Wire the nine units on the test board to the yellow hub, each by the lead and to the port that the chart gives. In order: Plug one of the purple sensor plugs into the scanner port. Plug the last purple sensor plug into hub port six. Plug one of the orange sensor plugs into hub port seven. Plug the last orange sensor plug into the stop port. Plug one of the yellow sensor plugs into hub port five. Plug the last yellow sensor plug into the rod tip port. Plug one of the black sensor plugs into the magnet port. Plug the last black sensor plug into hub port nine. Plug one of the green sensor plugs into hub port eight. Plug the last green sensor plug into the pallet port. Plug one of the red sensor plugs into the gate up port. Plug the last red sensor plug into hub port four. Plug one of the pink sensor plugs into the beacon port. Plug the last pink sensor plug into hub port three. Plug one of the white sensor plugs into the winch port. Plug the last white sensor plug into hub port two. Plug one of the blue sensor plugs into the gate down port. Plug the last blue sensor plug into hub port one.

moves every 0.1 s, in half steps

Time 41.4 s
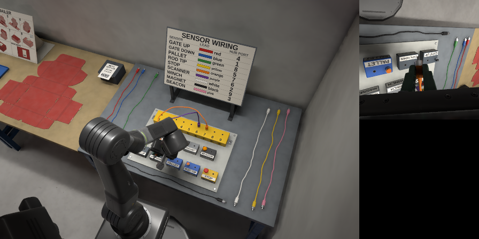C558 R458791389454585524415450515013e440666338

R628488470543460495500
R630492471546462493500
R630494471551462490500
R629500472560462485500
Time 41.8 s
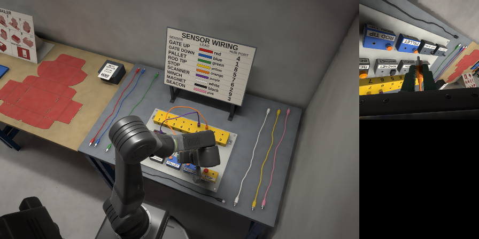C558 R485789382450576540414457473013e457670340

R628508470565464482500
R625520470567468477500
R617536472563474474500
R595558477546484479500
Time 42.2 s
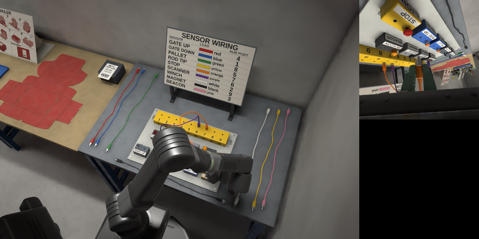C558 R511795376449561561419492442013e483680337

R568574483526492485500
R536570491
R512554498503500496500
R500528500
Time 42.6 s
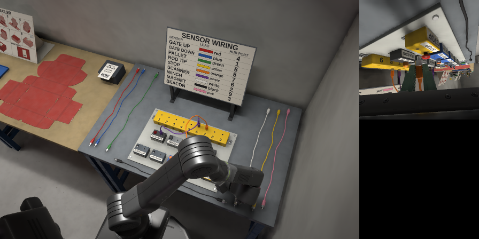C558 R518808375451558565420500440013e499692337

hold
hold
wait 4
R497500502
hold
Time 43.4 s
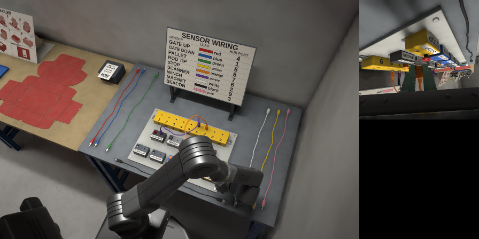C558 R518809375451558565420500440013e500692337

hold
hold
R496506497
R496512497
R497516499
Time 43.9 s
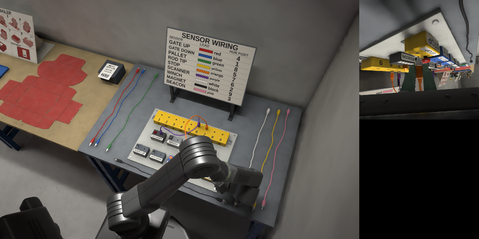C558 R517810375451558565420500440013e501693337

R499516498
R499516498
R499518498
R497524499
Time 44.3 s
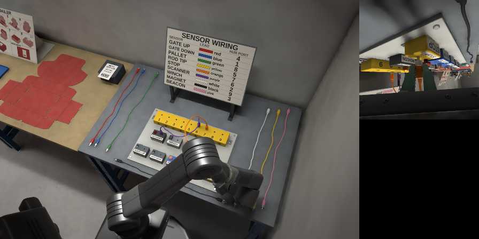C558 R518812375450556566420500440013e503695337

R498528501
hold
R498526501
R498518501
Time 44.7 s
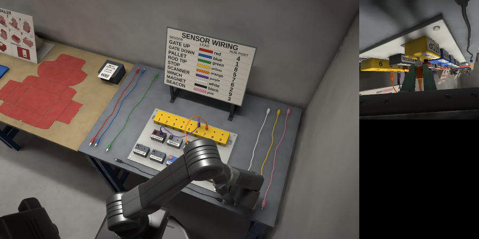C558 R518812375450555567420501440013e504696337

R498512501
hold
hold
R498504501
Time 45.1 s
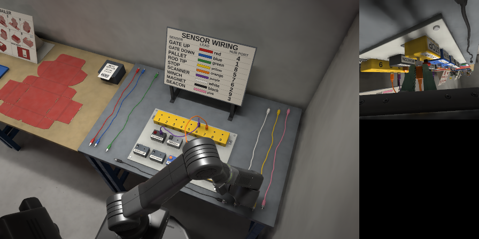C558 R518812375450556566420500440013e503696337

R497494499
R497482499
R497470499
R498472501
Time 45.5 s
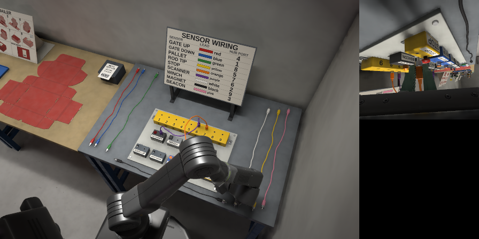C558 R518809375451558565420500440013e500692337

R498478501
hold
hold
hold
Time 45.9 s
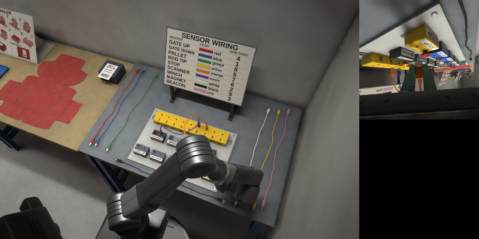C558 R518806375451558565420500440013e498691337

R497498499
R497500499503500501500
R499514498512500509500
R503526496520500516500
R503524496516500512500
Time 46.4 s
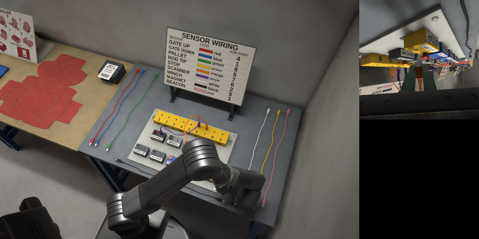C558 R518809374447550569420500440013e504696336

R499512498
R497510502
R497514502
R498516501
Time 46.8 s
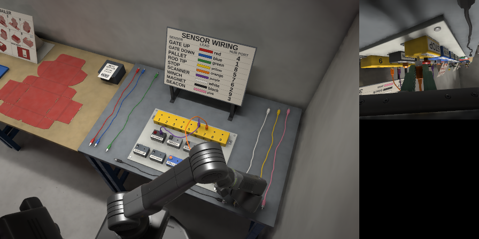C558 R518812374447547570420500440013e508700336

R498518497
R498520497
R498522497
hold
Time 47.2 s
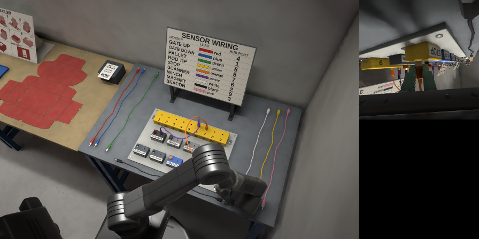C558 R518814375447545571420500440013e510702336

R498512497
R498504497
R498498497
R498496497
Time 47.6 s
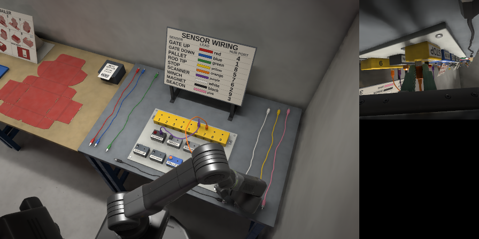C558 R518814375447546571420500440013e509702336

hold
R498496497
hold
R497498499500500500500
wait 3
R497498499500500500510
hold
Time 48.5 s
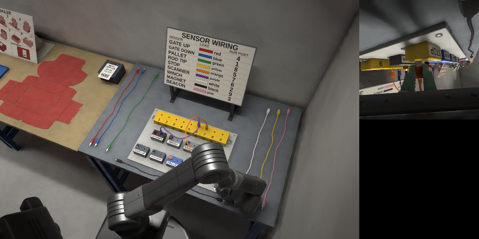C558 R518814375447547571420500440013e509701336

hold
hold
R499498498
R512480484498500501500
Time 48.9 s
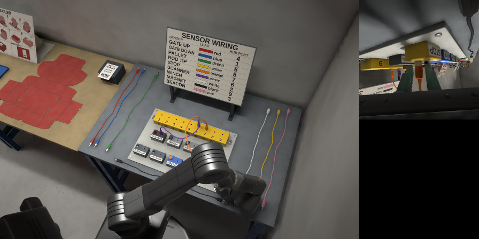C558 R518814375447547571420500440023e509701336

R529456470497502502500
R546424472484516513500
R557402487469534526500
R558404509460550538500
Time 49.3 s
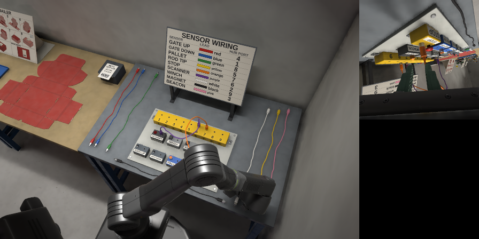C558 R527800370451551571414485451023e501693331

R556420526455560546500
R556442540454566553500
R559456549457572554503
R564472561462576555500
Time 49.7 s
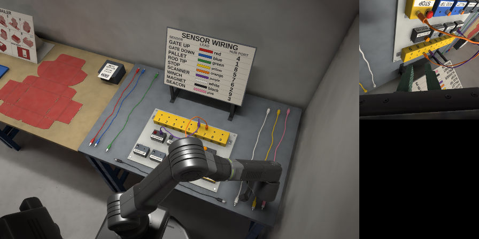C558 R540786378465559572417445505023e492686333

R569482571467578555500
R577496581472578557500
R584506589476580557500
R586516597482582558500
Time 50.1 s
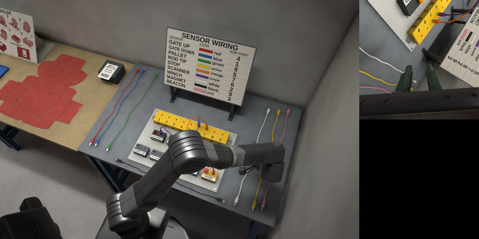C558 R556785394481565574463426556026e494688340

R588524600486582558500
R587532603493580557500
R587536603496578555503
R584538602499578556500
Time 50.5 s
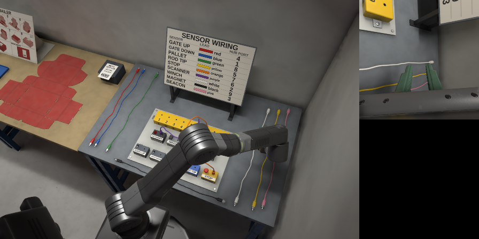C558 R573790413495566575523428565026e502698351

R583540600503580555500
R579542598509582557500
R576544595514582558500
R571544595520582560500
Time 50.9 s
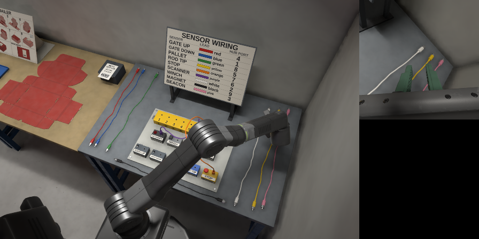C558 R590798435511565575580450532026e509713364

R569546595526580559500
R564550590527572553500
R558554584527560544500
R543552565519540531500
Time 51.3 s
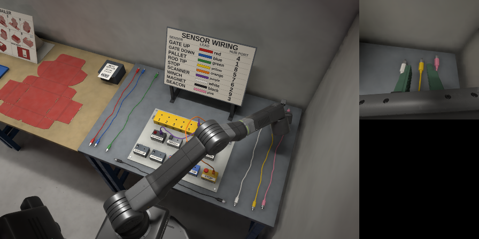C558 R607810457527559576596492472029e514734376

R524544544510522515500
R512526521505508504500
hold
hold
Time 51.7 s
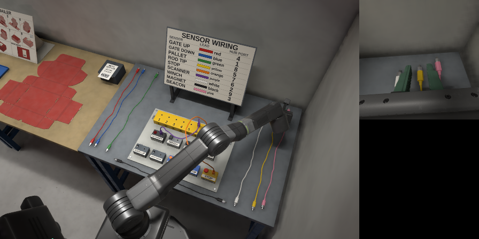C558 R610816463530558576593500463029e515744380

hold
hold
hold
R498512501
R500526504
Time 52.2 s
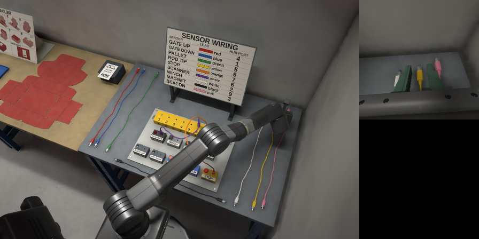C558 R610816463530558576593500463029e515745380

R499536507
R498532505
R498526501
R499516498
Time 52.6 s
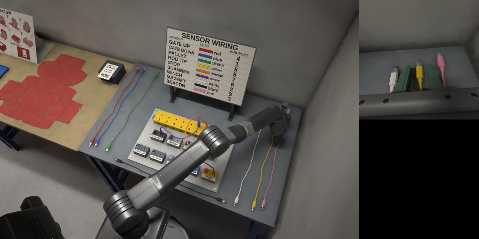C558 R611824464530558576593500463029e516751381

R499508498
hold
hold
R496496497500502500471
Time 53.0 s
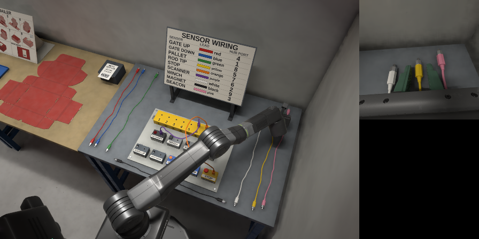C558 R611826464530558576593500463029e516752381

hold
hold
R497498499
hold
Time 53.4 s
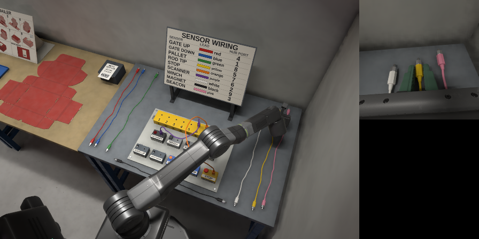C558 R611826464530558576593500463013e516752381

hold
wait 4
R496496497
hold
hold
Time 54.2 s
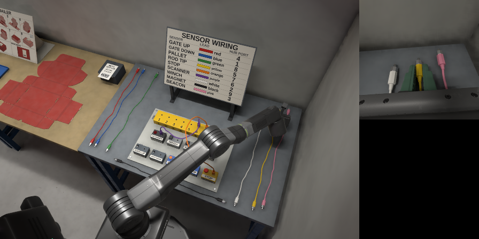C558 R611825464530558576593500463013e516751381

hold
R494468494
R487434489
R472398483
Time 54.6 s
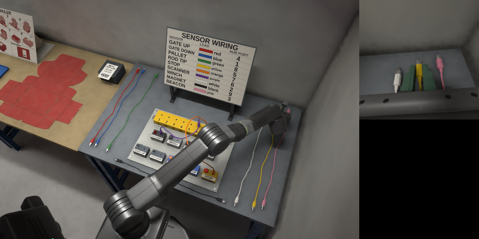C558 R609817463531557576593500462013e515745380

R457388480
R437384478496496497500
R422394475491494496500
R407406472476488490500
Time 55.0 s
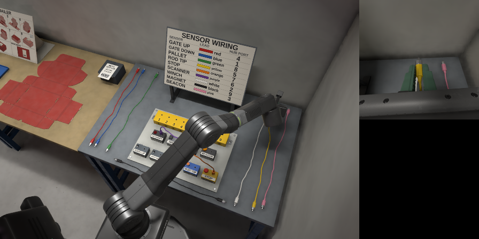C558 R598796459530559575593498464013e505719375

R395422471462478485500
R383438471445468476500
R377452468435458470500
R371464466433452466500
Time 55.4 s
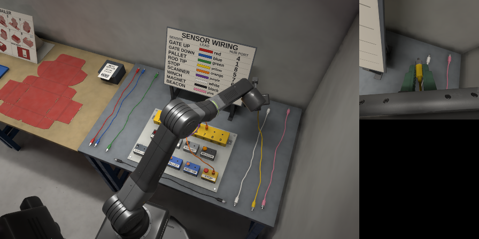C558 R571782451527580553595470497013e486697374

R371474466434450468500
R370482467438450470500
R368486468442452473500
R366492469442452477500
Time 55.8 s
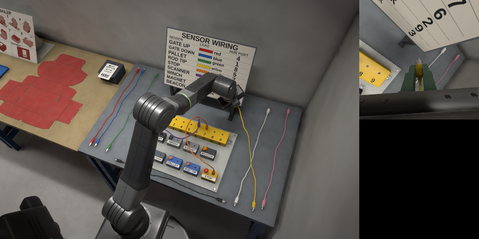C558 R544778444532591526580460545013e467685372

R366496474440454478500
R368500480438456479500
R368500484436458480500
R369504490436462479500
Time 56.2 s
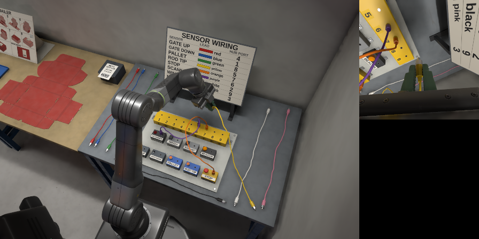C558 R516778440542591496554478581013e451680373

R375514498436466476500
R392546507450474480500
R411576513468484488500
R444594510485494494500
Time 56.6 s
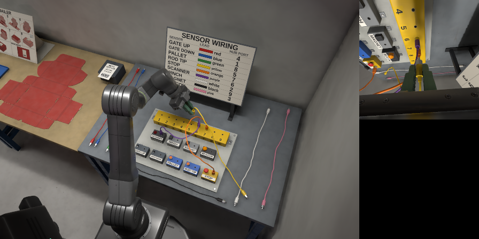C558 R495790442555580477539500592013e440686385

R471596505
R489582501
R496562500
R497534499
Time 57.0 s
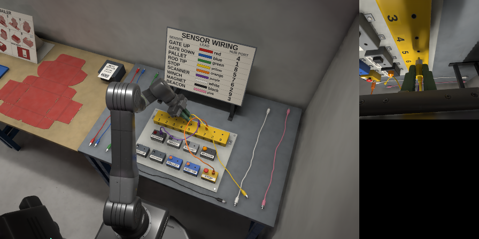C558 R493806442555580476539501592013e439694395

hold
hold
R501498497
hold
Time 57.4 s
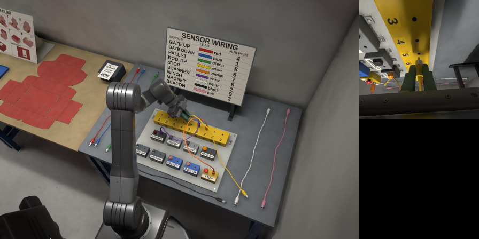C558 R493806442555580477539500592013e439695395

hold
R502498499
R503500498
hold
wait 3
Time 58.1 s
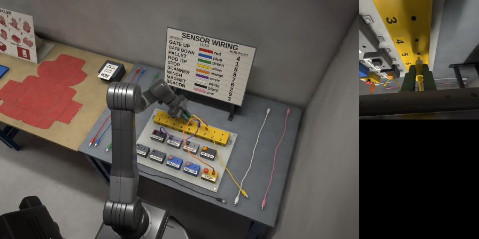C558 R493807442555580477539500592013e440695396

R501504497
R501512497
R501516497
R501516497
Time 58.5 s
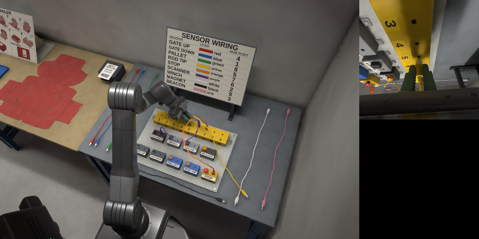C558 R493809442555580476539500592013e440696397

R501514497
R499516498
R499520498
R499522498
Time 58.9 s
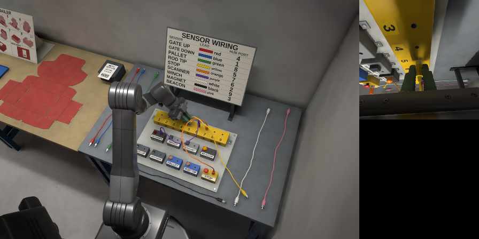C558 R493812442556579476539500592013e440697398

R501520497
R501510497
R501504497
R501498497
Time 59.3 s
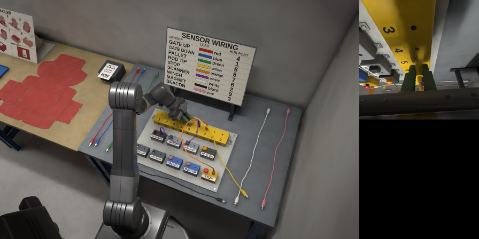C558 R493812442556579476539500592013e440698399

R501496497
hold
hold
R499496498502500499510
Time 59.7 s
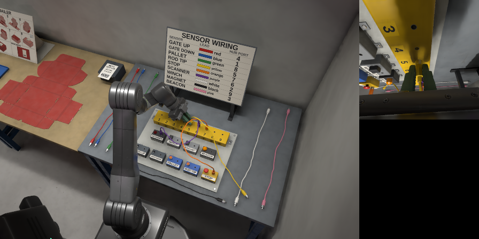C558 R494812442555580477539500592013e440697398

hold
R499496498500500500500
hold
hold
hold
